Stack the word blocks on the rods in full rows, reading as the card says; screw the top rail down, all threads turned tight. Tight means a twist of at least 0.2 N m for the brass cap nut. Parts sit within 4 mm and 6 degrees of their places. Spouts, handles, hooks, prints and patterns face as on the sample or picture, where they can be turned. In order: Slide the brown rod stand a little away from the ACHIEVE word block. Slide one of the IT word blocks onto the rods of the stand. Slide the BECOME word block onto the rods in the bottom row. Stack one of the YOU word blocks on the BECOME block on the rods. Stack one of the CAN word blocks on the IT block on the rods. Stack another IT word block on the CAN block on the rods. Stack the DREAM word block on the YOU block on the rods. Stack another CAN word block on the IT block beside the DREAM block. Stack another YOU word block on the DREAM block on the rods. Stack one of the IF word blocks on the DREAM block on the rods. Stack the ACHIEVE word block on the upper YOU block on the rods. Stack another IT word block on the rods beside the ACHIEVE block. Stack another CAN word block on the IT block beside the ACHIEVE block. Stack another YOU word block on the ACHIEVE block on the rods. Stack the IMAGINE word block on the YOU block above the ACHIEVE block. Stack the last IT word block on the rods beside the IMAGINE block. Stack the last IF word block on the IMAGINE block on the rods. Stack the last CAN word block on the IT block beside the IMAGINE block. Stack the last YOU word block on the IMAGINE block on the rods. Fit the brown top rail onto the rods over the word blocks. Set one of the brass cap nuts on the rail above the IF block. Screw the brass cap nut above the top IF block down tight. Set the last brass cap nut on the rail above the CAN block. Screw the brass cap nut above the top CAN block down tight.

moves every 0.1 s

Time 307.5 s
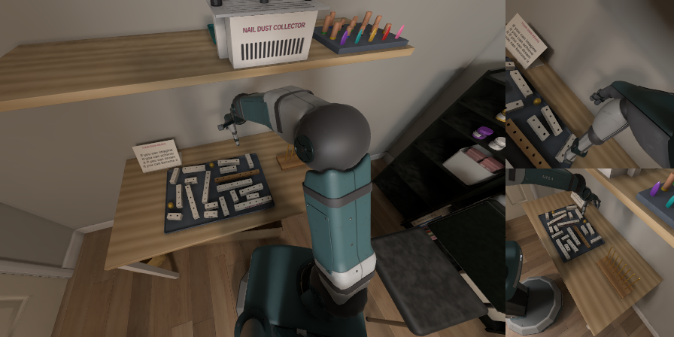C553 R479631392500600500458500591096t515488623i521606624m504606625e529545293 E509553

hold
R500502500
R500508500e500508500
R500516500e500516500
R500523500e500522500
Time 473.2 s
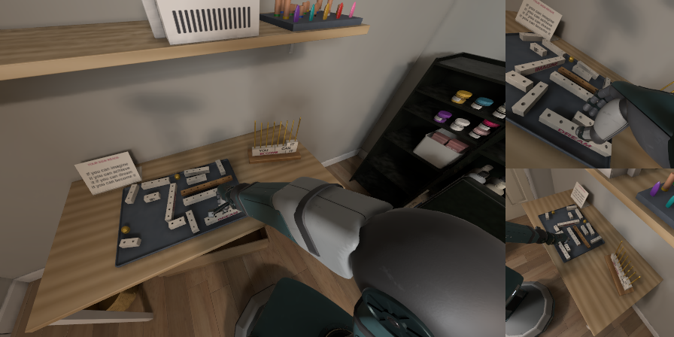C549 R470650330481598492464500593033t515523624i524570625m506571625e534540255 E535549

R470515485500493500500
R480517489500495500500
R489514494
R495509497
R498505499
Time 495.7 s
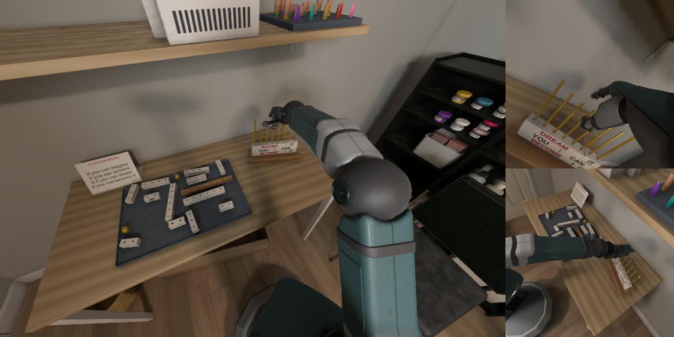C549 R525616414492596528494472596017t516544622i522611622m505539565e546556286 E535549

hold
R500499500t500487502i502490504m500498516
R500494500t499477502i502483504m500516552
R500488500m501534558
R500481499i500489500
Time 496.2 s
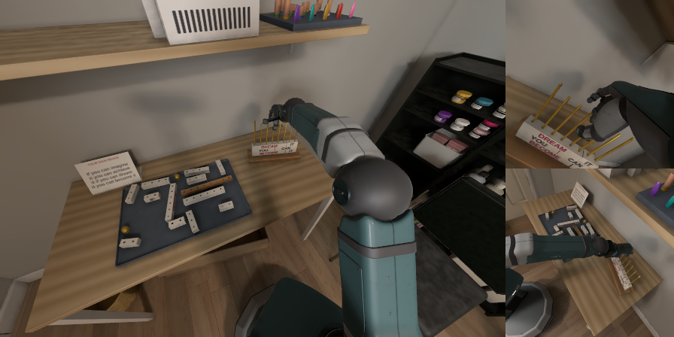C549 R525613414492596528494472596039t515523625i524595626m505559619e546556285 E535549

R500476499i500491499
R500476500i500491499
R500481500i500489500
R501490500i500488500
Rt501501500i500496500
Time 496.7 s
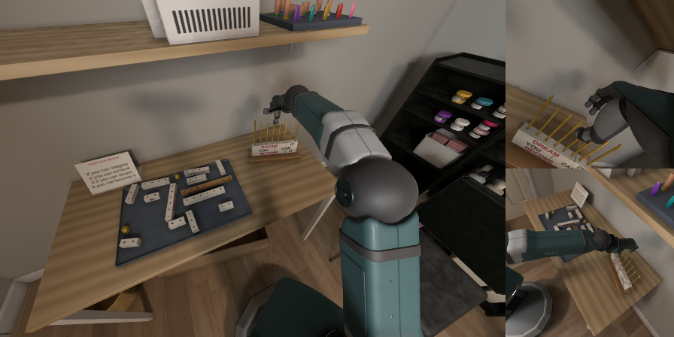C549 R525604414492596528494472596040t515521624i524578625m506573625e546555284 E535549

Rt501505499i500501500m500498499
Rt501500500i500495500m501500500
Rt500499500i500495500m500501500
Ri500495500 B500500493
Ri500497500 B500500482
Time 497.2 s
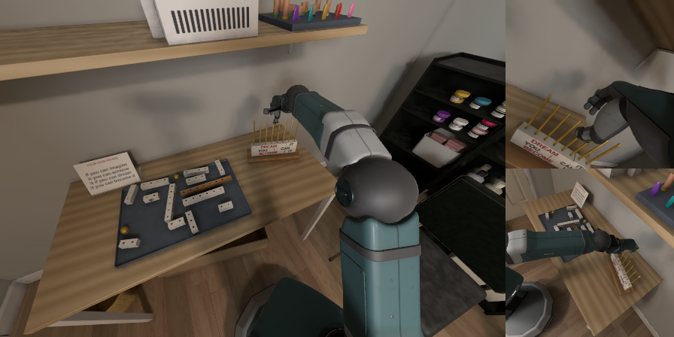C549 R525604414492596528494472596037t515522624i524575625m506573625e546555284 E535549

B500500467
R501500500 B500500455
R501500500 B500500444
R502500500 B500500435
B500500428
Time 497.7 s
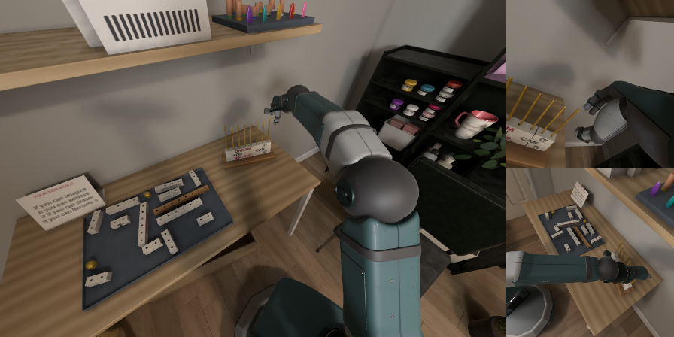C549 R526604414492596528494472596037t515521624i524573625m506573625e544555284 E535549

B500500423
B500500421
B499500421
B499500423
B500500429
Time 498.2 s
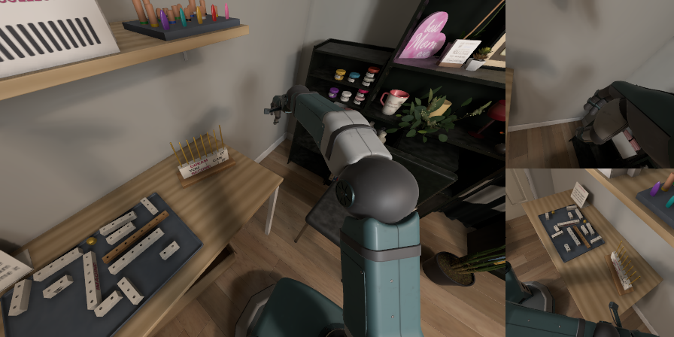C549 R526604414492596528494472596037t515521624i524573625m506573625e544555284 E535549

B500500436
B500500446
B499500457
R499499500 B500500469
B500500482
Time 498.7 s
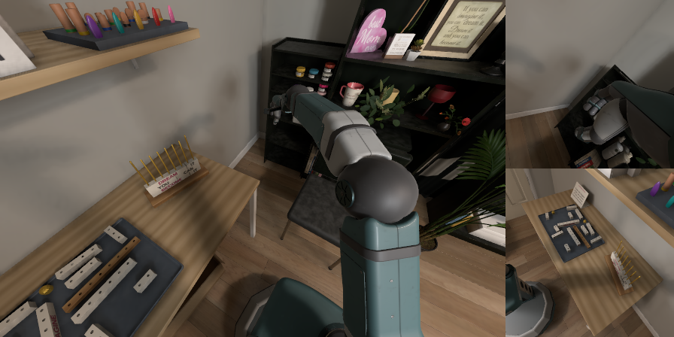C549 R525604414492596528494472596037t515521624i524572625m506573625e546555284 E535549

R499500500 B498500494
R499500499 B493500501
B485500501
B475500500
B466500499
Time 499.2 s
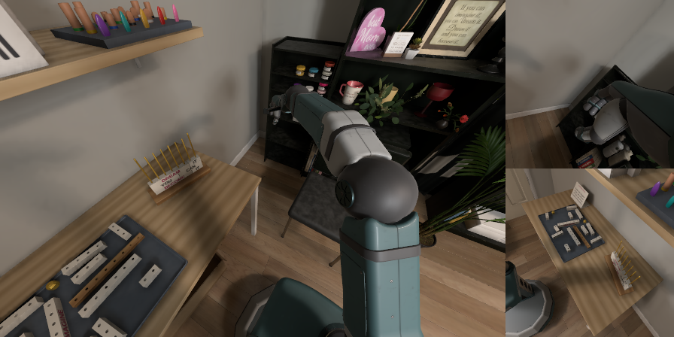C549 R525604413492596528494472596037t515521624i524572625m506573625e547555285 E535549

B459500498
B452500498
B445500498
B440500499
B435500499
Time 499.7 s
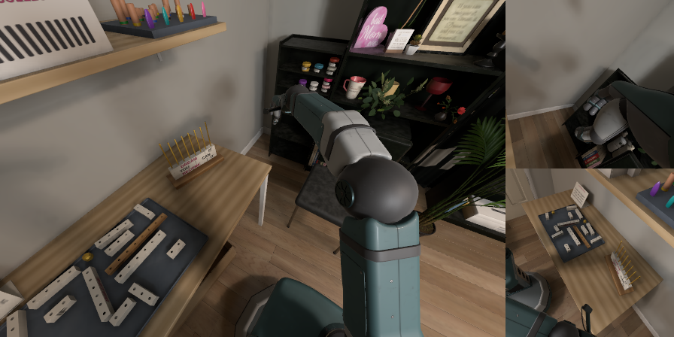C549 R525604413492596528494472596037t515521624i524572625m506573625e548555287 E535549

B431500499
B428500499
B428500500
B427500500
B427500500
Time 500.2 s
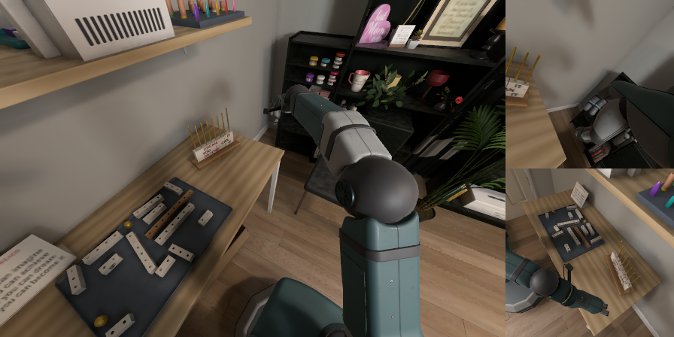C549 R525604413492596528494472596037t515521624i524572625m506573625e548555287 E535549

B429500500
B432500500
B436500500
B441500500
R500500500 B447500501
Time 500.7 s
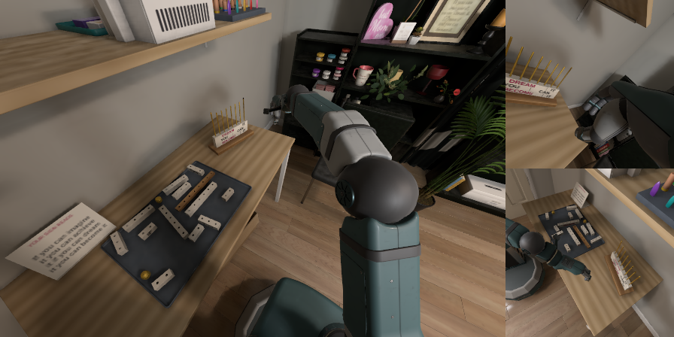C549 R525603414492596528494471596037t515521624i524572625m506573625e548555287 E535549

B454500500
B461500500
B469500500
B477500500
B486500500
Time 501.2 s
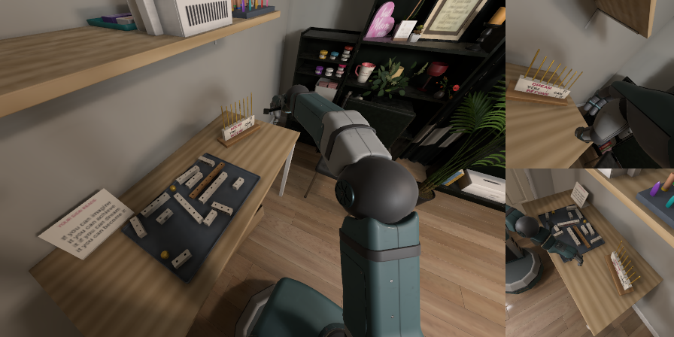C549 R525604414492596528494472596037t515521624i524572625m506573625e546555285 E535549

hold
hold
hold
hold
hold
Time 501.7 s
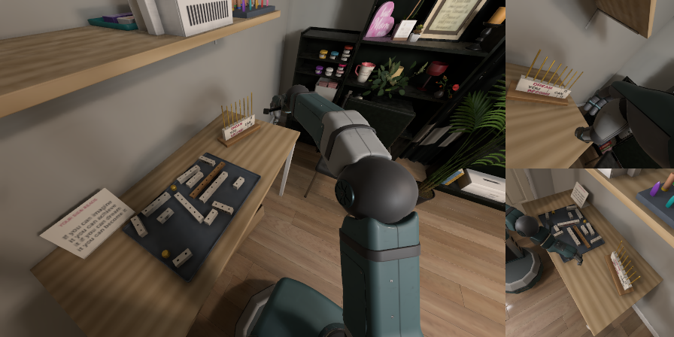C549 R525604414492596528494472596037t515521624i524572625m506573625e546555284 E535549

hold
hold
R499500500
R492504500499501502500
R483510500499501505500
R472517500498502508500
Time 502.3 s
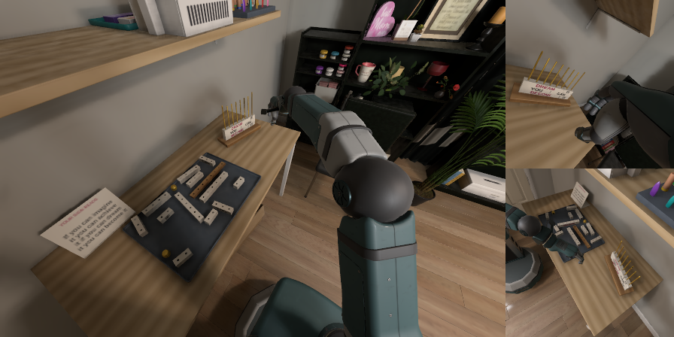C549 R521606414489596527496472596037t515521624i524572625m506573625e545556285 E535549

R463523500497503511500
R456526500496504513500
R454527500496504513500
R453527499496504513500
R453527498496504513500
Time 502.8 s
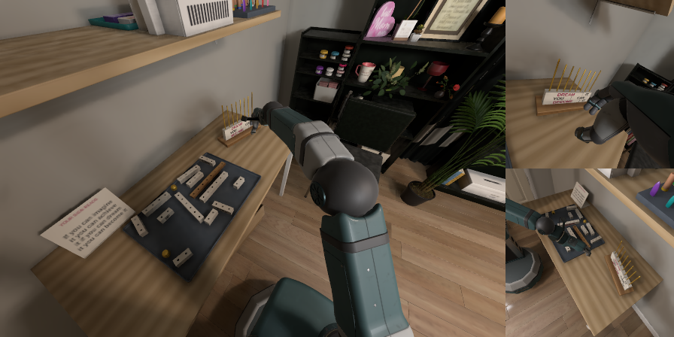C549 R502617414472593523506478597037t515521624i524572625m506573625e537562289 E535549

R453527497495504512500
R453527497495504512500
R453527497495504512500
R453527496495504512500
R453528495494504511500
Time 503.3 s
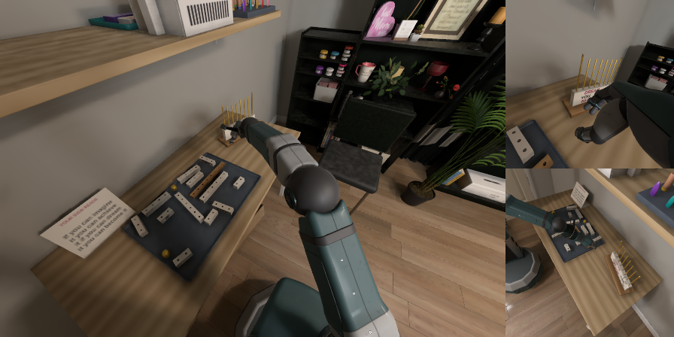C549 R477631412454587517517490598037t515521624i524572625m506573625e528571294 E535549

R453528495494504511500
R453527495494504511500
R454526494494505511500
R457525494494504510500
R462523494495504509500
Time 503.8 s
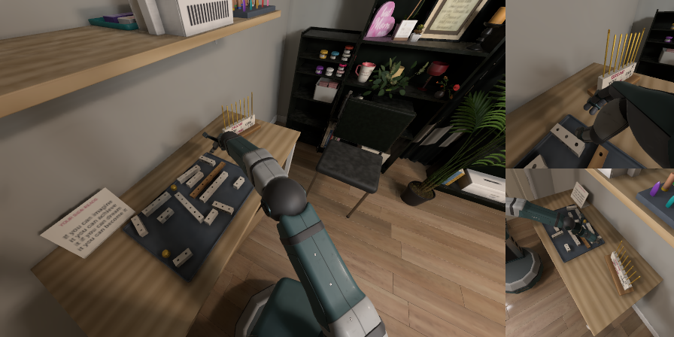C549 R450646410438577512526506596037t515521624i524572625m506573625e517586298 E535549

R471521495496503507500
R481518497497502505500
R490514498
R496510499
R499504500
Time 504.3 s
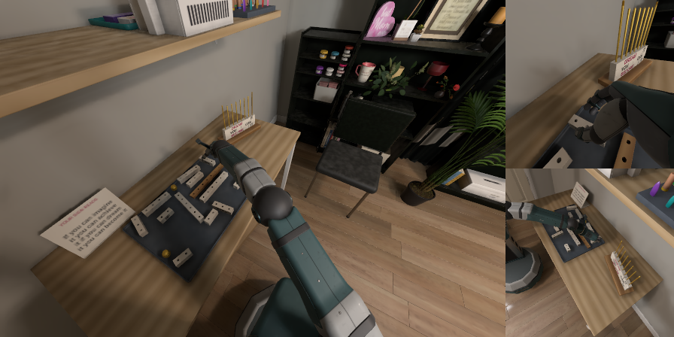C549 R440655408432573510528513595037t515521624i524572625m506573625e513595299 E535549

R500502500
hold
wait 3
R501499500
hold
R501499500
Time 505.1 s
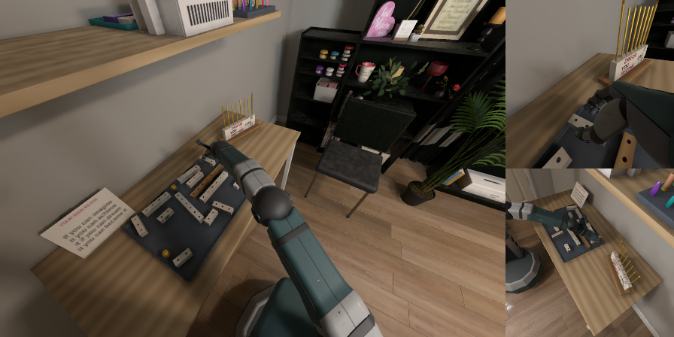C549 R440655408432573510528512595037t515521624i524572625m506573625e512595299 E535549

hold
hold
R501505500
R501510501
R501513501500500500500
R501513501
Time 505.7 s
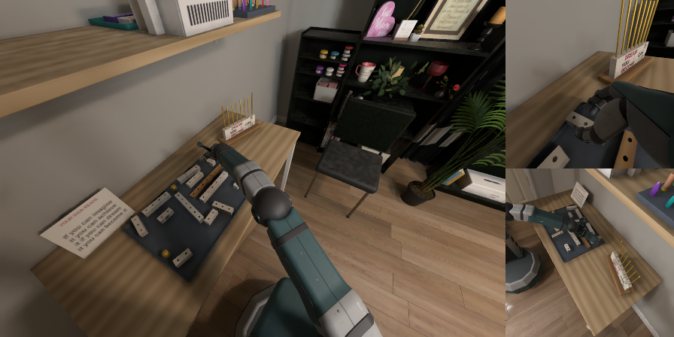C549 R441659408433573510528512595037t515521624i524572625m506573625e512597300 E535549

R501513500
R500512500
R500509500
R500505500
hold
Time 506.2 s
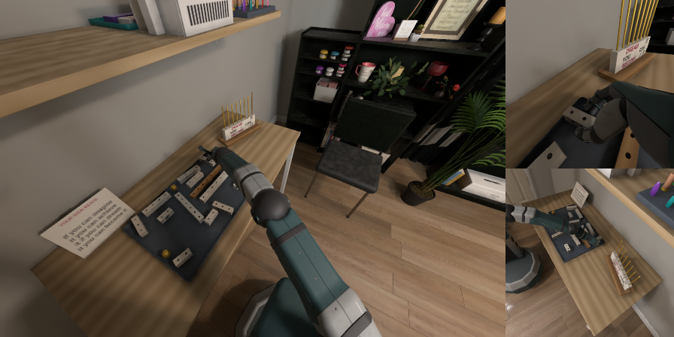C549 R441664408433573510528512595037t515521624i524572625m506573625e512600300 E535549

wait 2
Rt500505500i500495500m500495500
hold
Ri500495500m500495500
Rt500504500i500495500m500495500
Rt500504500i500495500m500495500
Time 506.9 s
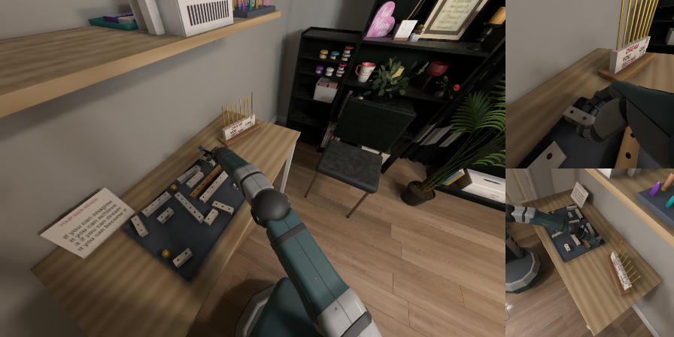C549 R441664408433573510528512595026t515526624i524566625m506567625e512600300 E535549

Rt500504500i500495500m500495500
Rt500499500i500499500m500495500
Rt500503499i500498499m500499499
Rt500508498i499496499m500499499
Rt501513497i499495498m500498498
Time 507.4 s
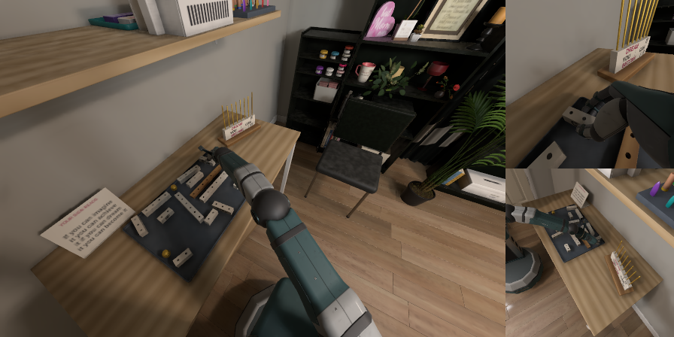C549 R441664408433573510528512595022t515527624i524564625m506564625e512600300 E535549

Rm500496498
Ri499494498m500495498
hold
hold
R501491500
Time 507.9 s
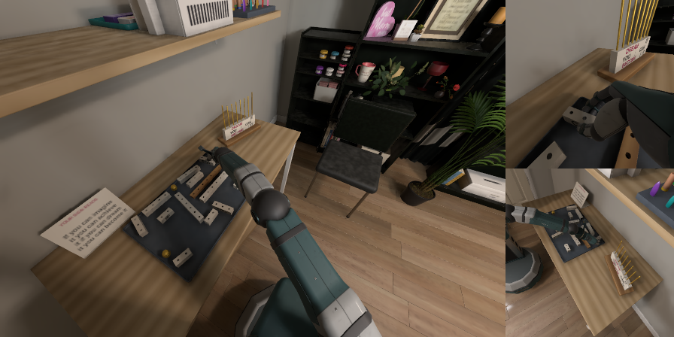C549 R441664408433573510528512595021t515529624i523564625m507564625e512600300 E535549

R501482499
R501476493
R502476484501499500500
R505481472501498499500
R507487461501497499500
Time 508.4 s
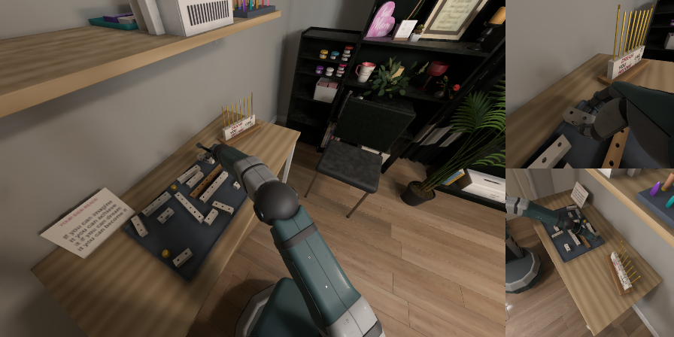C549 R442654402433573510527511596021t515529624i523564625m507564625e514585296 E535549

R508492454501497500500
R508494450501496500500
R509495448501496499500
R509496447501496499500
R509496447501496499500
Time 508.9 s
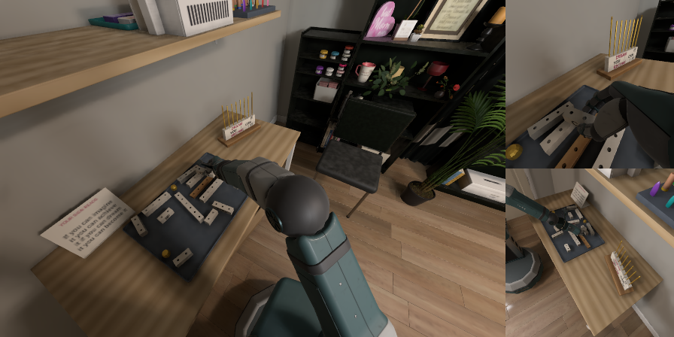C549 R447651374432573508520508598021t515529624i523564625m507564625e518563282 E535549

R509496447501495499500
R510496448502495499500
R511496447502495500500
R511496447501495500500
R512496448501495500500
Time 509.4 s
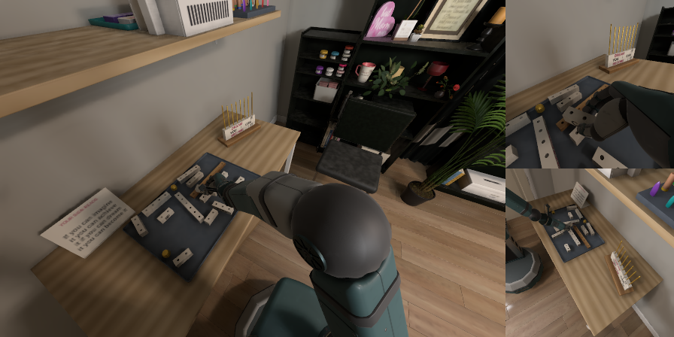C549 R454649347432573505512504599021t515529624i523564625m507564625e524549268 E535549

R511497449501495499500
R511497451501495499500
R509497460501496500500
R507498470500497500500
R503499484500498500500
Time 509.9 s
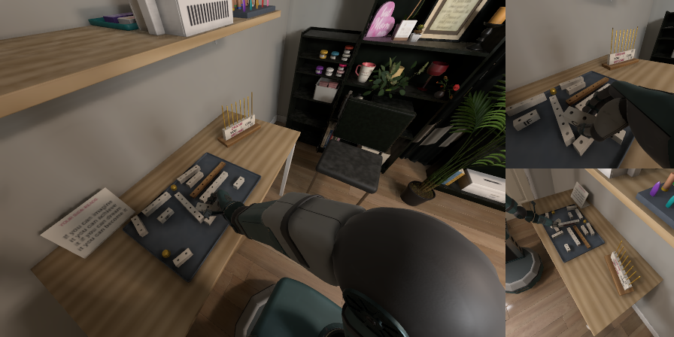C549 R459647327432573502506502600021t515529624i523564625m507564625e530541256 E535549

hold
R498500498
hold
hold
hold
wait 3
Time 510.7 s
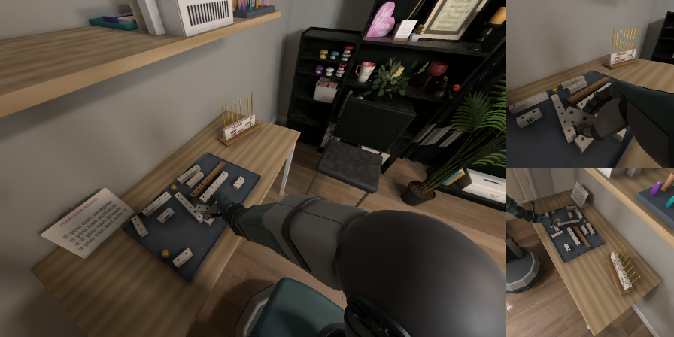C549 R459647326432573502505502600021t515529624i523564625m507564625e530541255 E535549

B502500500
B507500501
R500500501 B514500503
R500500501 B522500506
Rt503510497 B530500508
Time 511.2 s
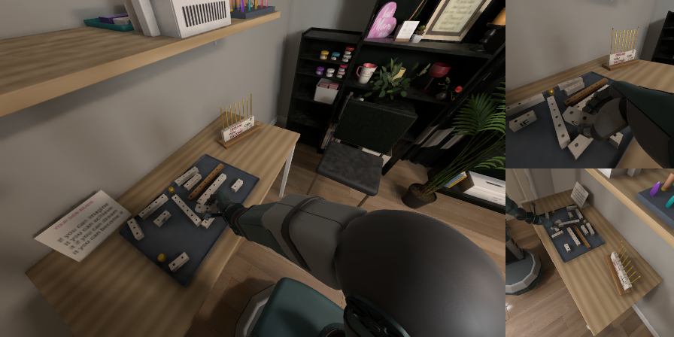C549 R459647326432573502505502600021t515529624i523564625m507564625e531541255 E535549

B537500510
B543501511
B549501513
B555501513
B561501514
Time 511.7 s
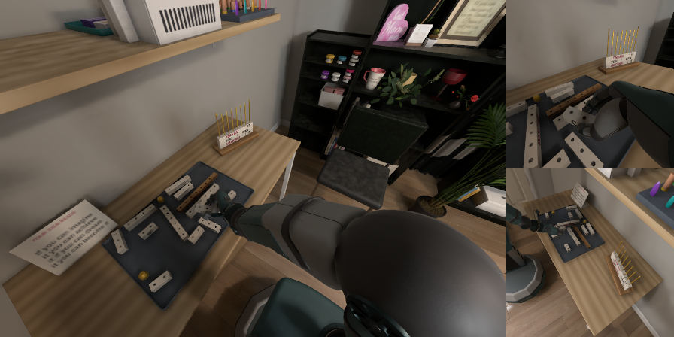C549 R459647326432573502505502600020t516529624i523564625m507564625e529541252 E535549

Rt500510498i500494499 B565501515
B569501516
B571501517
B573501518
B575501518
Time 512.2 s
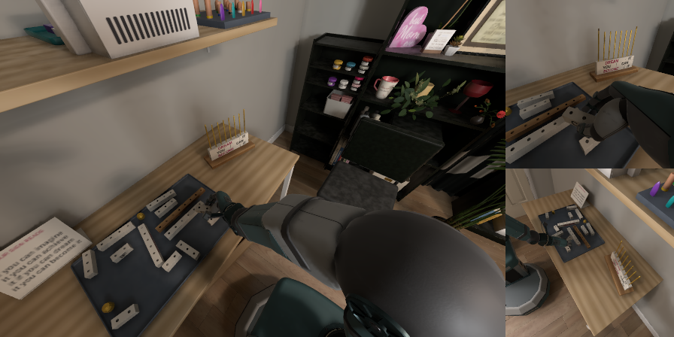C549 R459647326432573502505502600020t516528624i524564626m507564625e528541252 E535549

B575501518
B575501518
B573501518
B571501518
B568501517
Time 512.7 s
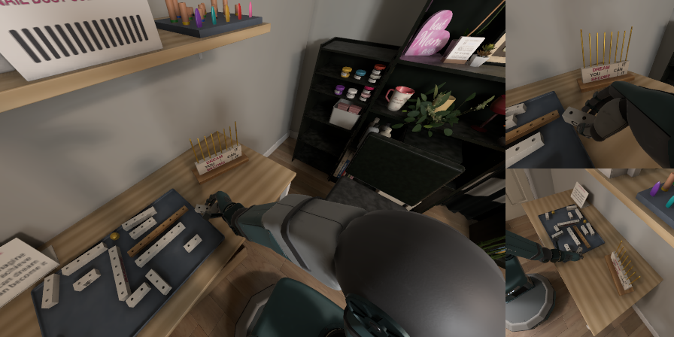C549 R459647326432573502505502600020t516528624i524564626m507564625e530541255 E535549

B565501516
B560501514
B555501513
B550501512
B544501510
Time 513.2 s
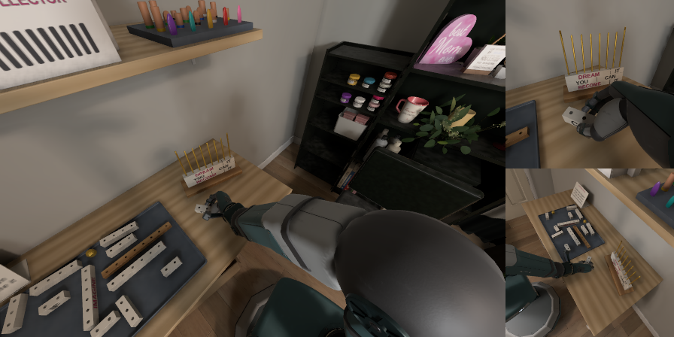C549 R459647326432573502505502600020t516528624i524564626m507564625e529541253 E535549

B536501508
B529501506
B522500504
B515500502
hold
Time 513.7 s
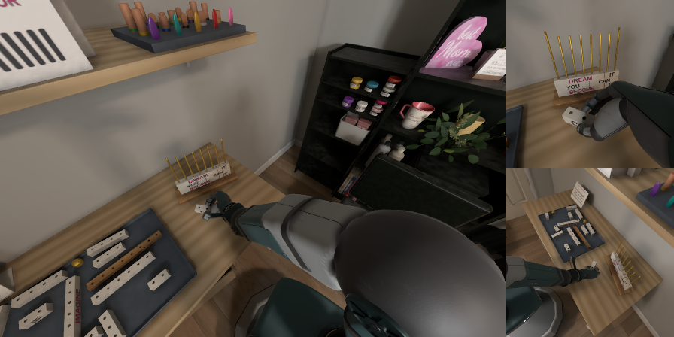C549 R459647326432573502505502600020t516528624i524564626m507564625e530541254 E535549

hold
hold
hold
hold
hold
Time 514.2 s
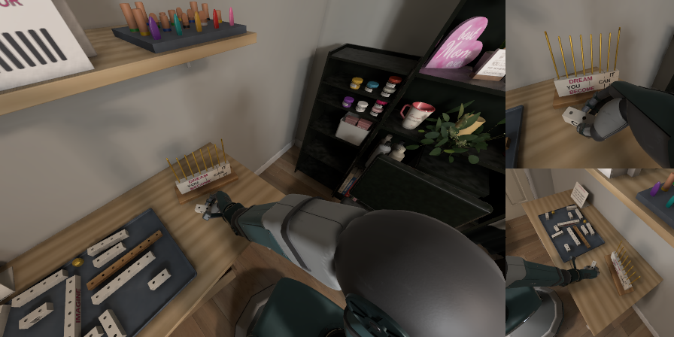C549 R459647326432573502505502600020t516528624i524564626m507564625e530541255 E535549

R500508500501499498500
R500518500501497496500
R499527500501496495500
R499530500501496495500
R500527500501497496500
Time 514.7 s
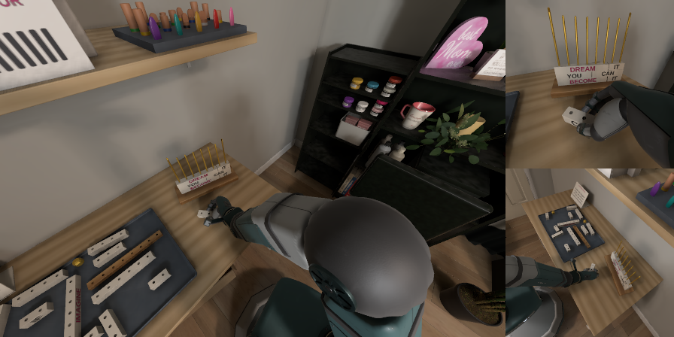C549 R459659326438578499500501600020t516528624i524564626m507564625e525545261 E535549

R500522501501498497500
R500516500
R500512500
hold
R501502500
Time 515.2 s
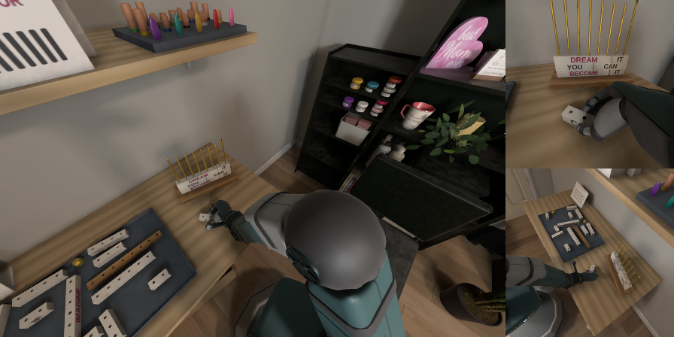C549 R459665326439579499498500600020t516529624i524564626m507564625e521549265 E535549

hold
hold
R499500500500496495500t501507498i499495498m499497499
R499499500501493490500t500502500i500498500m500499500
R498498501502489486500t500499500i500501500m500501500
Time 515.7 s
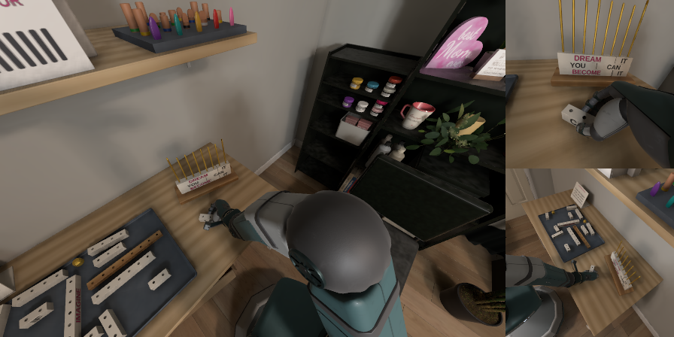C549 R459665326444583497494500600021t517528624i525565626m506564625e522548265 E535549

R497499501502487484500t499498500i500502500m500502500
R497499501503484483500m500502500
R497499500504483483500
R497499500505482484500
R497499500506481485500
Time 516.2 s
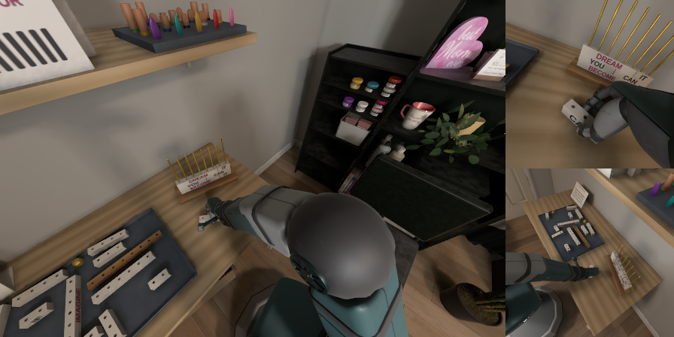C549 R458665327476597491463500593025t516526624i525567626m506566625e522548264 E535549

R497499500507481486500
R497500499507480487500
R497500498508481488500
R497501498508481489500
R498500498507484491500i500499500
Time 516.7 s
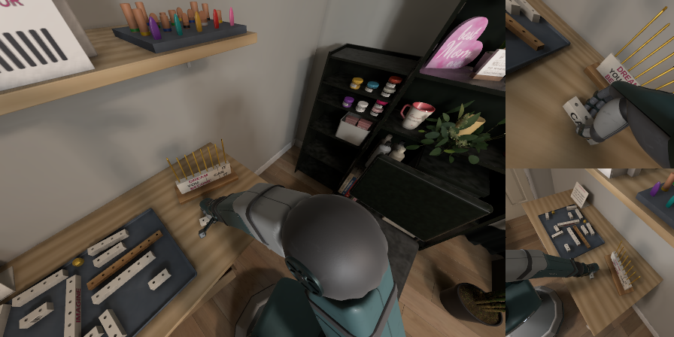C549 R458666327500600500433500574026t516526624i525567626m506566625e521548263 E535549

R499500499505487493500
R499500498505489494500
R499501498504490495500
R499501499503494497500
Rt500501500
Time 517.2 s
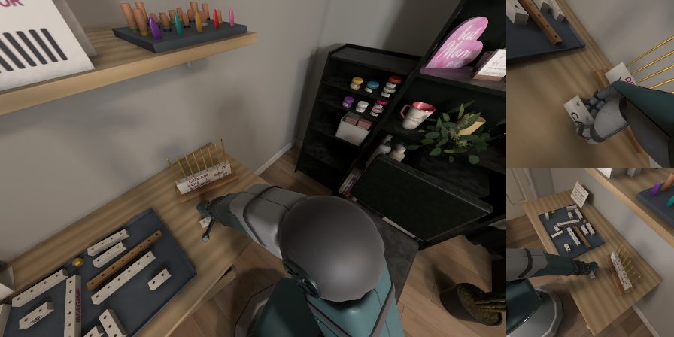C549 R458666326508599508422501562026t516526624i525567626m506566625e520548263 E535549

hold
hold
R500499500t500496499i499505499m500505500
Rt499495499i499506499
Rt499496500i499505500
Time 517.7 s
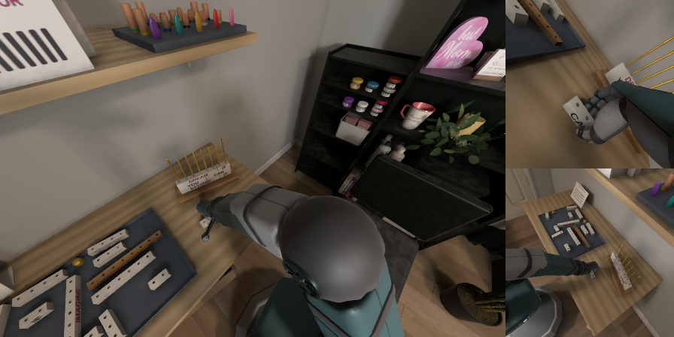C549 R458666326508599508422501563033t516523624i524571625m506570625e520548263 E535549

Ri500501500m500502500
hold
Rt500501500
R500498500t500501500m500501500
R500490500
R500482500
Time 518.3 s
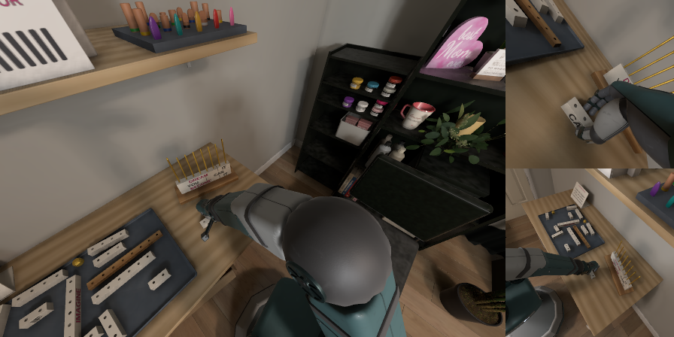C549 R458663326508599508422501563035t515522624i524571625m506572625e521548262 E535549

R501477500
R502476502499502500500t500499500
R507481507498506502500
R512489511498509503500
R514499512498510504500
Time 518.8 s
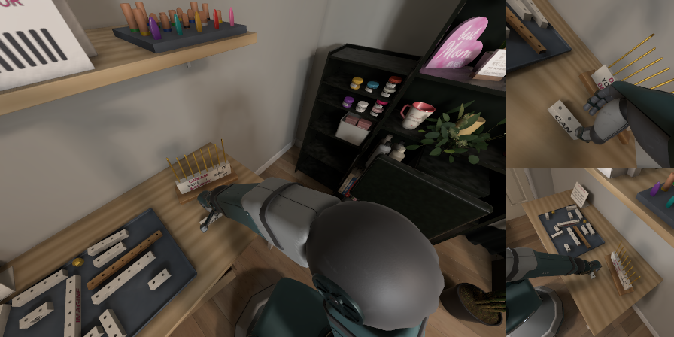C549 R460654329505600505427500568035t515522624i524571625m506572625e525544259 E535549

R512507510498509503500
R508510507498506502500
R504509504
R502505501
R501502500
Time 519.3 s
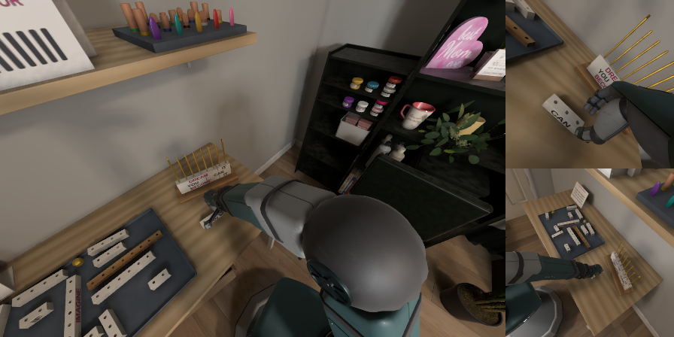C549 R464658331503600502433500574035t515521624i524571625m506572625e525545261 E535549

hold
hold
R501506499499502501500
R502512498498503502500
R501515499499503502500
R500514500
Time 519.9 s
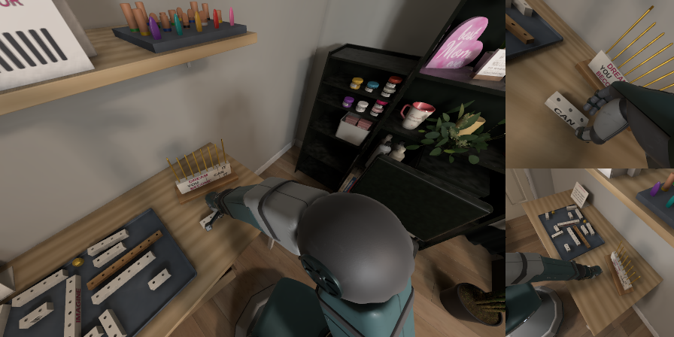C549 R464662331501600501436500576035t515521624i524571625m506572625e524546263 E535549

R501512500
R501508500
R500503500
hold
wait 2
Rt500505500i500496500m500495500
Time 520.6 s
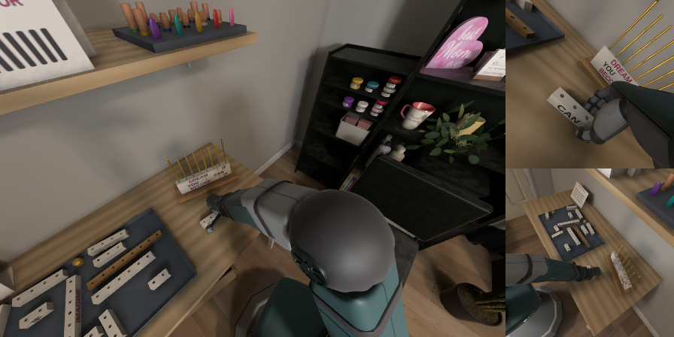C549 R464666331500600501436499577035t515521624i524571625m506572625e523548265 E535549

hold
Ri500496500m500495500
Rt500504500i500496500m500495500
Ri500496500m500495500
Rt500503500i500496500m500495500
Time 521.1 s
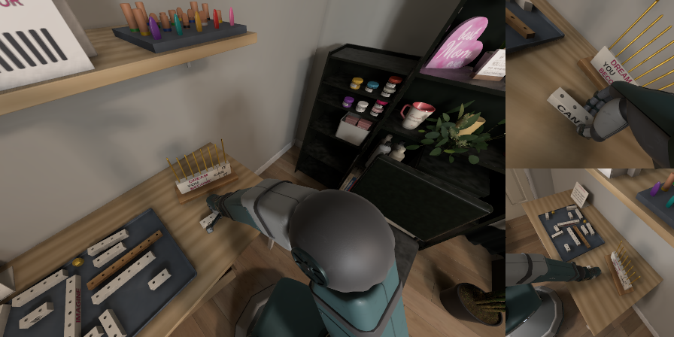C549 R464666331500600501436499577024t515527624i524566625m506565625e523548265 E535549

Rt500499500i500496500m500501500
Rt500501500i499500500m500499500
Rt500506499i499499500m500498499
Rt501511498i499498499m500495498
Rt501512497i500496499m500495498
